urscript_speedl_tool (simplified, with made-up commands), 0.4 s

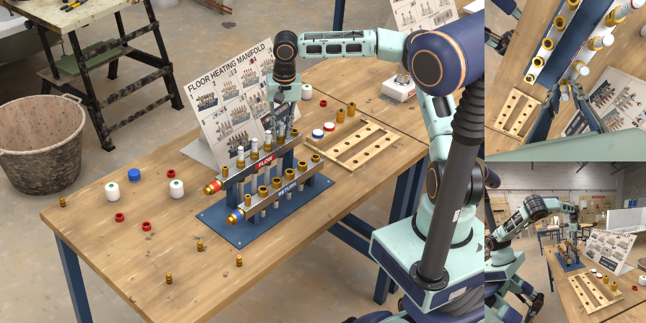R 115 1076 1504, -1 100 0, -100 -1 -6, 24. Base. Camera 1253, 0 62 78, 100 0 0

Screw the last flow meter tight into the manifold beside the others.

speedl(in_tool([0.000, 0.000, 0.001, 0.00, -0.01, 2.20]), a=5)
rq_move(255)
set_base([0.000, 0.000, 0.000])
